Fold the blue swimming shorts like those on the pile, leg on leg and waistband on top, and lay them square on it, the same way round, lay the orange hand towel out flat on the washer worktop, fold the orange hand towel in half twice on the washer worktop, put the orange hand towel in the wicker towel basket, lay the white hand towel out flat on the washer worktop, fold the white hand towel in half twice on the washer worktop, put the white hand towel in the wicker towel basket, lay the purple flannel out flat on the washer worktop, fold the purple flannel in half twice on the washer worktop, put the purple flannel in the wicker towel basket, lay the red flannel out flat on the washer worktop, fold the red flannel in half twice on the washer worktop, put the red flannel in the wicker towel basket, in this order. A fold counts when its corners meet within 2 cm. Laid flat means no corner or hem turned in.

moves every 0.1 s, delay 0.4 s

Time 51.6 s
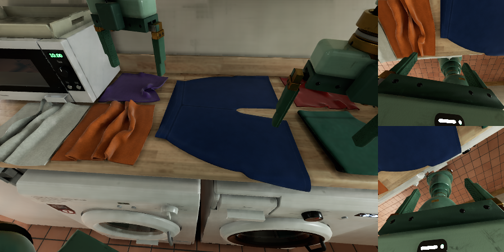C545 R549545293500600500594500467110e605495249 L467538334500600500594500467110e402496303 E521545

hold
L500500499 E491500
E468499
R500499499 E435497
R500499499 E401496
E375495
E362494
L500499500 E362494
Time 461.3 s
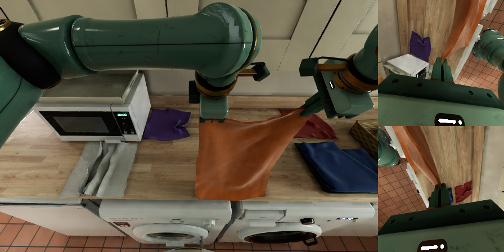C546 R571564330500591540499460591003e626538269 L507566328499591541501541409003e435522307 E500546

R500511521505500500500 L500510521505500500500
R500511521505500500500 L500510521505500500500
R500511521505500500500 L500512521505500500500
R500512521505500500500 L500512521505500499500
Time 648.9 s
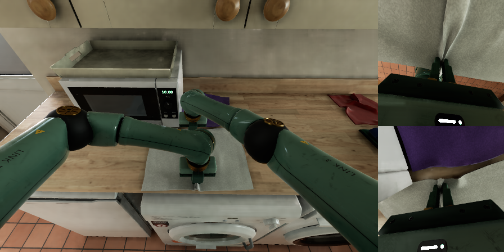C546 R500633372500598520600500503010e537561302 L503634313500600501600500503008e434556305 E500546

hold
hold
hold
R500495500 L499496499
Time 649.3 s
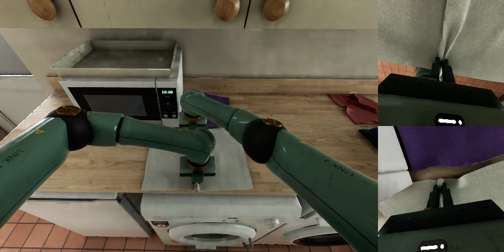C546 R500633372500598520600500503010e537561302 L502634313500600500600500503008e435556305 E500546

R500488500501500500500 L499488499
R500479500 L499479499
R500474499501500500500 L499474498
R498472498501500500500 L497472497
R496473498501501500500 L496473497
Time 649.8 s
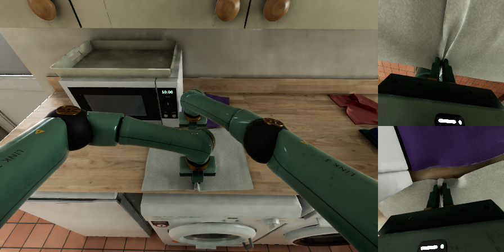C546 R500631372500598520600500503009e540561302 L502633312500600500600500503008e434555305 E500546

R494473497501501500500 L494473496
R493473497502500500500 L492473495
R491474496 L490473495
R490474495502500500500 L490474495
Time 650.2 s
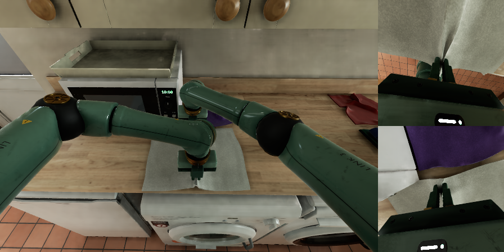C546 R499620372500597523600500503009e546557305 L501622312500600500600500503008e431547306 E500546

R490474495 L490475494
R490474495501500500500e499484503 L489475494
R489474495501500500500 L489475495
R489475496 L488475495
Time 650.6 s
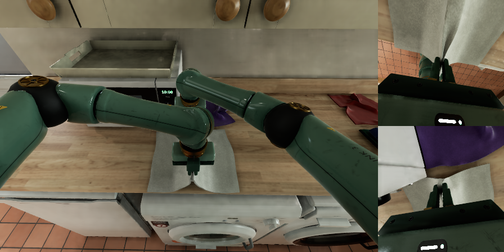C546 R496609370500597525600499502009e548552306 L498611310500600500600500503008e427538306 E500546

R488475495501501501500 L488476494500501500500
R488476495 L487476494
R488476495501500500500 L486476494e487486495
R488477495501501500500e491487499 L486477494
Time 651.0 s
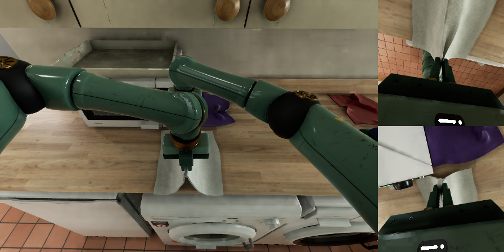C546 R492598368500596527600499502009e546546307 L493600308500600500600500503008e421529305 E500546

R488480495501501500500 L487480495499501501500
R489481496 L489483495
R492489496 L491489495
R495491498501500500500 L494491498500500500500
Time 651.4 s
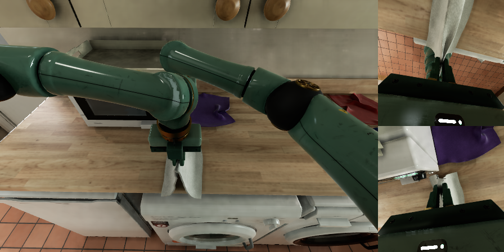C546 R487587366500596528600500502009e544540307 L487588305501600501600499502008e415521303 E500546

R498495499 L497495499
hold
R500499500
hold
